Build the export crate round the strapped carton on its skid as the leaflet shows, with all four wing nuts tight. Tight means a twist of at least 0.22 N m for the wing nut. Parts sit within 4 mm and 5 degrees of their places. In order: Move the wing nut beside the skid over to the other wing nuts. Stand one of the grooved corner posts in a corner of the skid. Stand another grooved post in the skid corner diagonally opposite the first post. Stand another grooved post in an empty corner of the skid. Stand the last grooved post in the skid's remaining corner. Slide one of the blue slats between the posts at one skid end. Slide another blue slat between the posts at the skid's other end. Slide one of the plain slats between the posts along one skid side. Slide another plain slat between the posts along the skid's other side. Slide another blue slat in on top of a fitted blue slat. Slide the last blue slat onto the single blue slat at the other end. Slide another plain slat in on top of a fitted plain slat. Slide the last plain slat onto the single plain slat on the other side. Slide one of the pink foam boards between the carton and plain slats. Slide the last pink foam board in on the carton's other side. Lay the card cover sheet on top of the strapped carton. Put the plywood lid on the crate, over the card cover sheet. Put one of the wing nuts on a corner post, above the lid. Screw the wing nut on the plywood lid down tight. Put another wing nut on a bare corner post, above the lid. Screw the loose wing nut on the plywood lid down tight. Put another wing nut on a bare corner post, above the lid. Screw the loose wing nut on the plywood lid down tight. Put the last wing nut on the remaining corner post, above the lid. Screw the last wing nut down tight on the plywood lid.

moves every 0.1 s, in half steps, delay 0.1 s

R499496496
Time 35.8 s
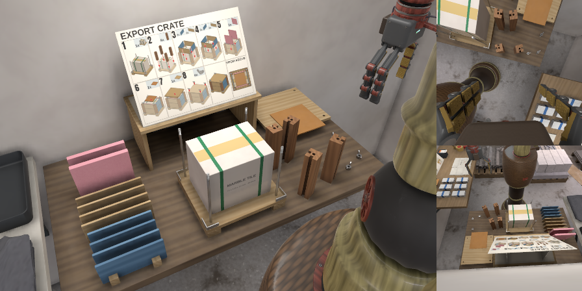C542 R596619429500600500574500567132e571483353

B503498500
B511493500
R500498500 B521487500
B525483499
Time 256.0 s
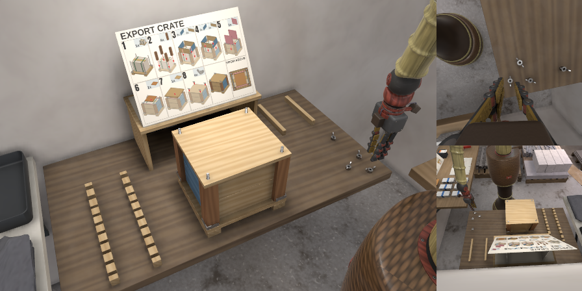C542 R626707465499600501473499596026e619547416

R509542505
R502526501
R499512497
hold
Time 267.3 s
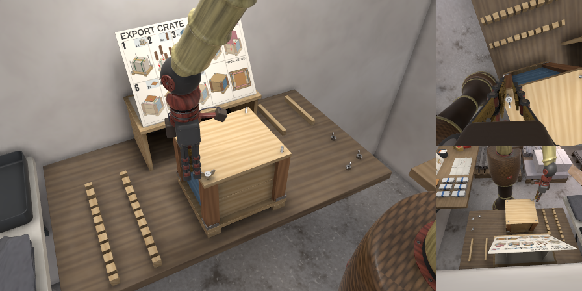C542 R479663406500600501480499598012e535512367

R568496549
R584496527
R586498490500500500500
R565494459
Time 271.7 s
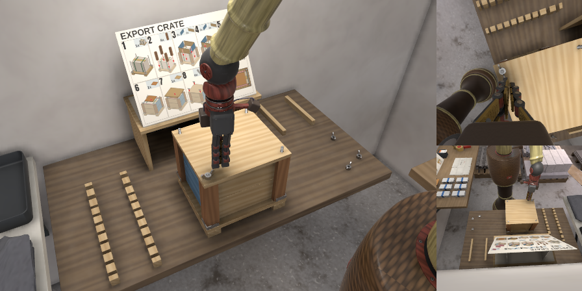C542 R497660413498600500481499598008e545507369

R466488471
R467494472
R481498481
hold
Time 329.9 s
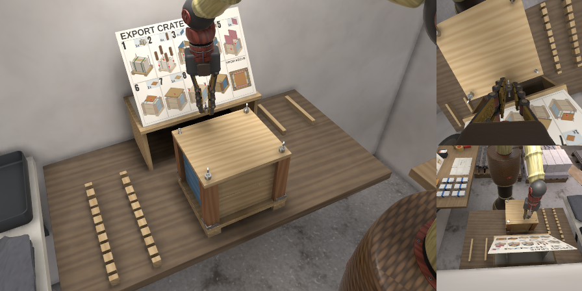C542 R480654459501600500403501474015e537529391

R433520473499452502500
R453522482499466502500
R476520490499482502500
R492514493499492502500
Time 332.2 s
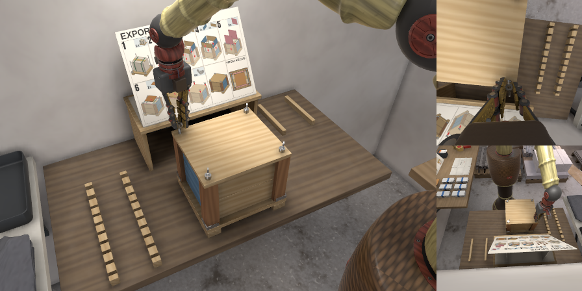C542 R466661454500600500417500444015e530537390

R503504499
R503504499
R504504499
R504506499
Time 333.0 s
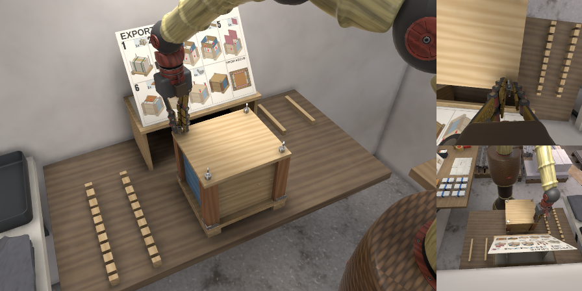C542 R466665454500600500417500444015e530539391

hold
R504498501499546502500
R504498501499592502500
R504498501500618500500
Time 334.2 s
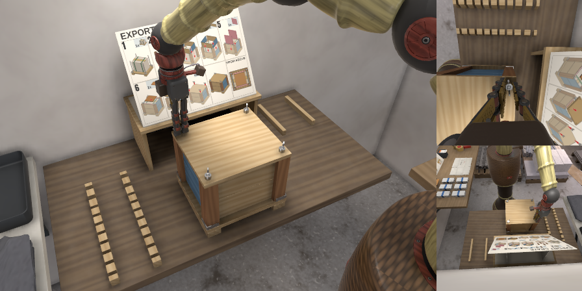C542 R466666454500600500461500592015e530539391

R504498499500530500500
hold
hold
hold
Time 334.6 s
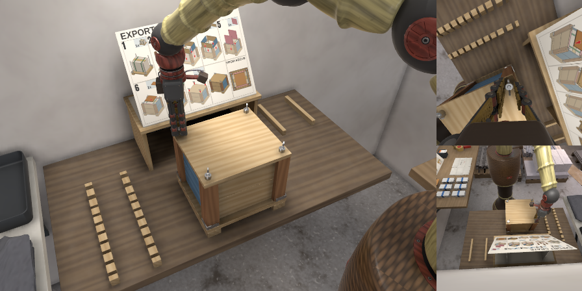C542 R466666454500600500493500600025e530539391

hold
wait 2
R482486498
R461478495499500502474
R449478495
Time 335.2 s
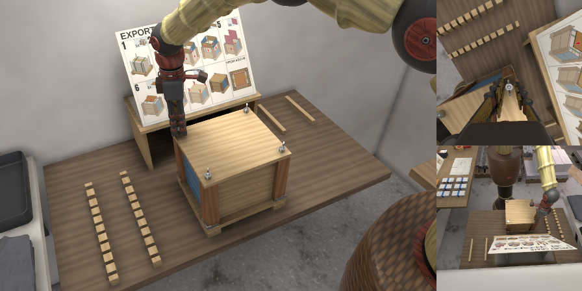C542 R464664454500600500492500600026e528540390

R455488495
R474494502
R500496513
R529496533
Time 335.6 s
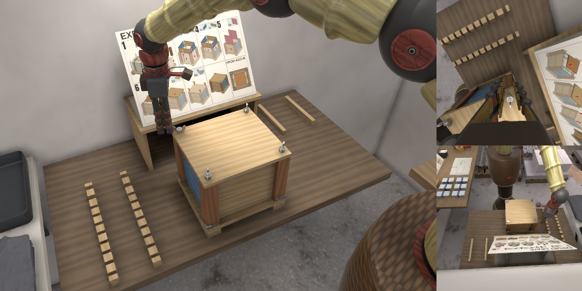C542 R456663454500600500492500600015e525544390

R551496549500500500500
R575496541
R588496516
R582496478
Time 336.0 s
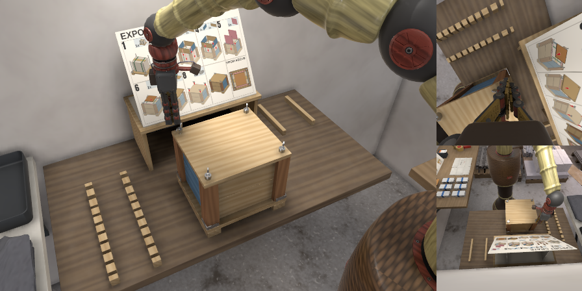C542 R466663461500600500492500600000e532541394

R559494453
R517496434
R479498433
R439500451
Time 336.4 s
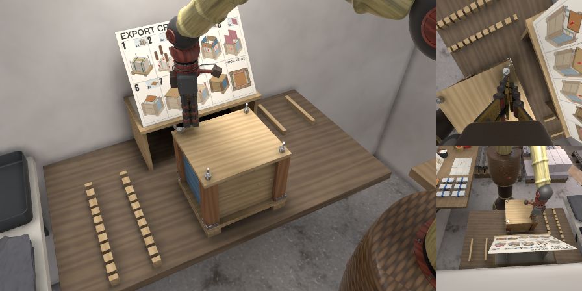C542 R475663452499600500493500600000e534532389

R416498479
R419498514
R439500540
R483498562
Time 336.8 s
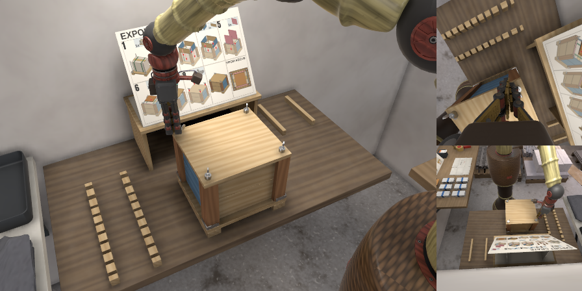C542 R461663449501600500492500600000e527538388

R524496565
R563494549
R586494526
R590494491
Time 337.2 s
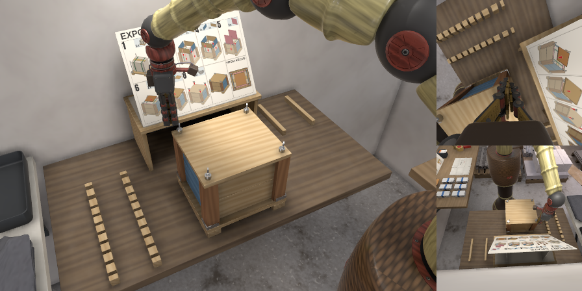C542 R464664461500600499492501600000e531542394

R571494459
R530496438
R492500432
R451502445
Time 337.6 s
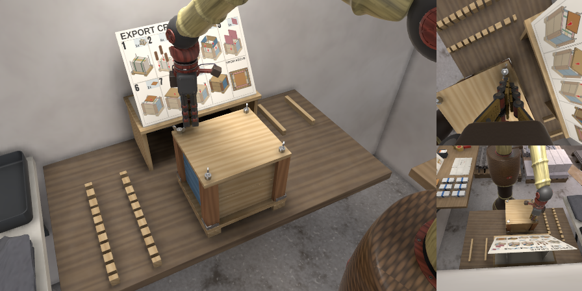C542 R475663454499600500493499600000e534532389

R425498467
R416496503
R428498530
R466500556
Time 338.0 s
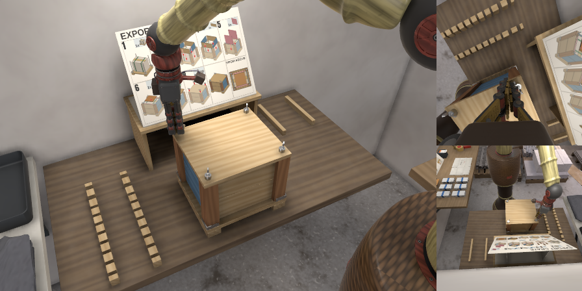C542 R461663449501600500492500600000e526541389

R506496568
R552496556
R581494536
R591494500
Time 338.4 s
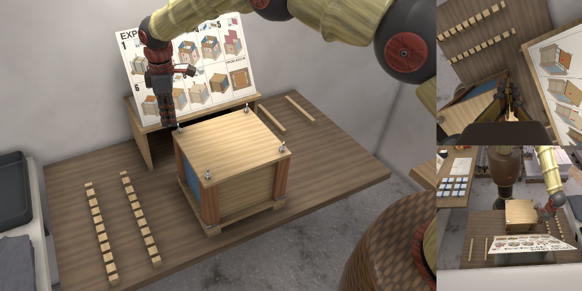C542 R460664460500600499492501600000e528545393

R580494471
R544494446
R508498433
R462500438
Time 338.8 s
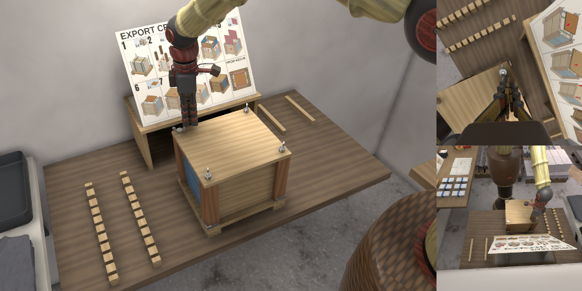C542 R475663455499600500493499600000e535533390

R432500457
R414498491
R423498522
R451500549
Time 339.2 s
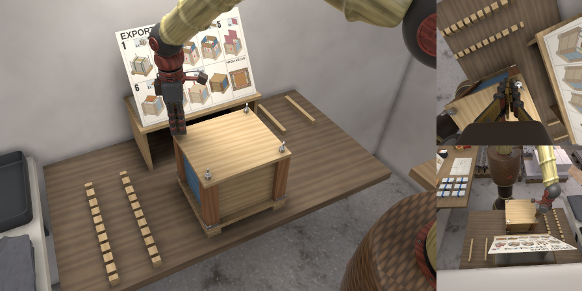C542 R462664449500600500492500600000e527540388

R490496564
R538496560
R573492546
R591494513
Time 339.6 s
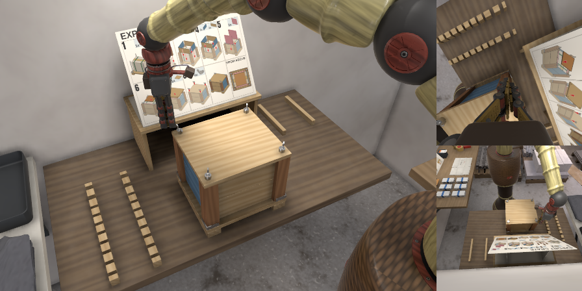C542 R461664460500600499492501600000e529544394

R587492486502500501530
R554482479
R519470488
R485468488
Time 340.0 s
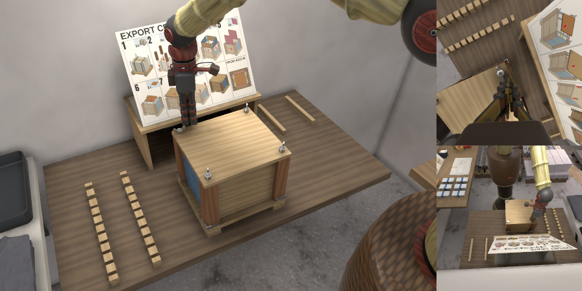C542 R475662459499600500492499600000e535535392

R468476483
R462488476
R464494475
R479498482
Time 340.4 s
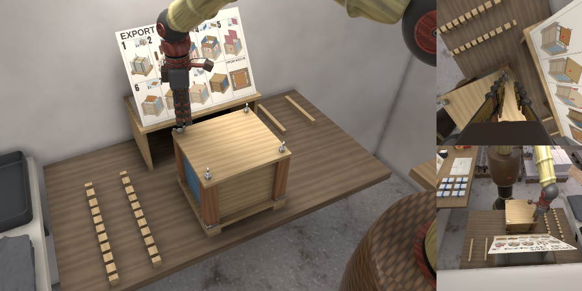C542 R468659455500600500492500600030e532535390

R494496492
hold
hold
hold
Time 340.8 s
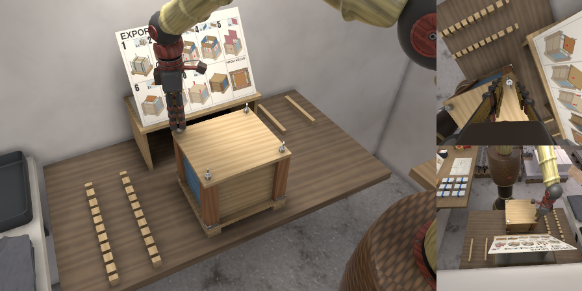C542 R466659454500600500492500600030e531535390

R503504499499498502500
R503512499499496502500
R503524499500492500500
R504528501500490500470
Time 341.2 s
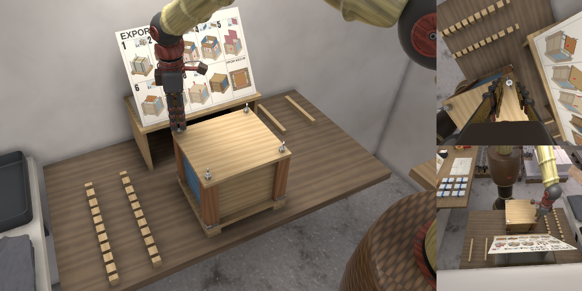C542 R466660454500600500491500600030e531536390

R504526499500490500500
R504518499
R503506499500496500500
hold
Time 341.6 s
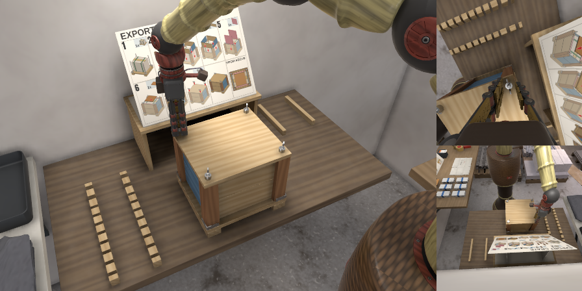C542 R466666454500600500485500599029e530539391

hold
hold
hold
hold
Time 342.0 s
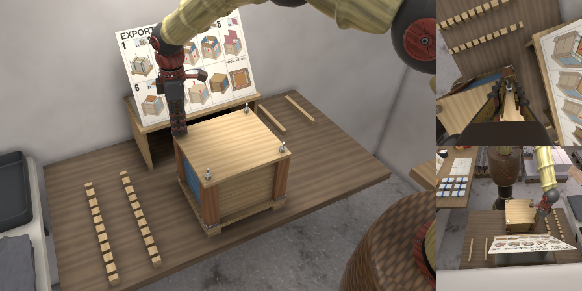C542 R466666454500600500484500599016e530540391

R504498499500538500500
R504498499500574500500
R504498499500596500500
R504498499500596500500
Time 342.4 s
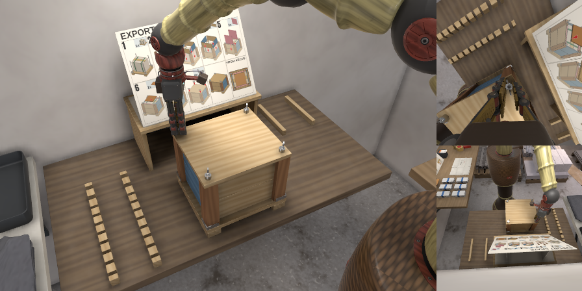C542 R466666454500600500508500600015e530540391

R504498499500596500500
R504498499500596500500
R504498499500598500500
R503498499500596500500
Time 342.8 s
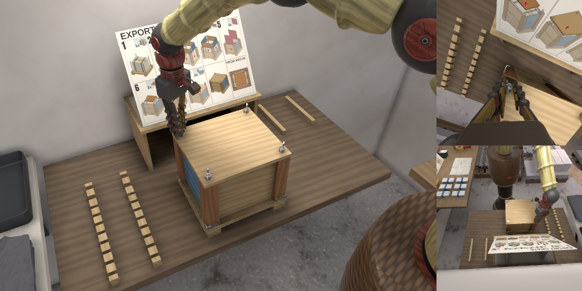C542 R466666454500600500574500567015e530540391

R503498499500588500500
R503498499500580500500
R503498499500576500500
R503498499500576500500
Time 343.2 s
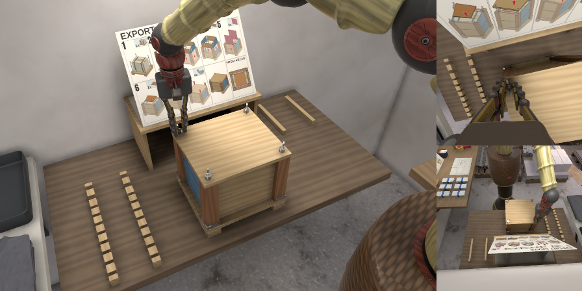C542 R466666454500600500599500513015e530540391

R503498499499576502500
R503498499499574502500
R504496499500498500500
hold
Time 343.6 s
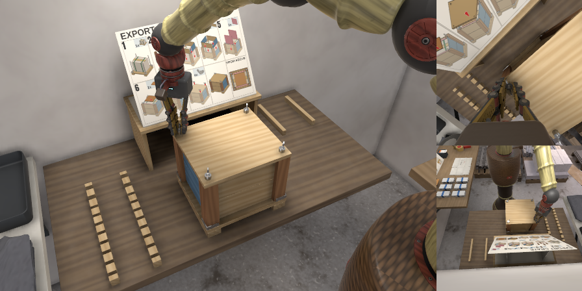C542 R466666454500600500595500470015e530540391

hold
hold
hold
R503496499500498500513
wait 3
